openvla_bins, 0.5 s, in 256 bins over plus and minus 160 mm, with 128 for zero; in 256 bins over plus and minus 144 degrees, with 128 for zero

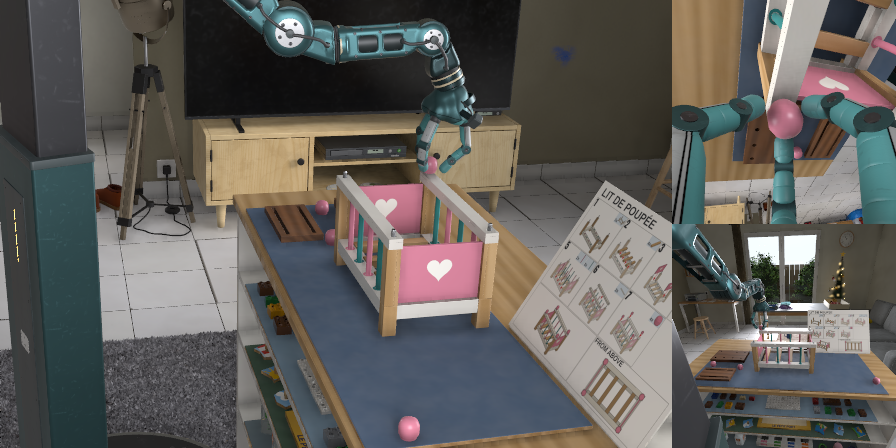R 183 -120 1936, -25 90 36, -97 -25 -5, 36, tips 0 -27 152, 23 13 152, -23 13 153. Base. Camera 795, 4 -93 -36

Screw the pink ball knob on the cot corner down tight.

128 128 128 128 128 128 42 128 133 129 125 126 128 133 125 128 128 128 128
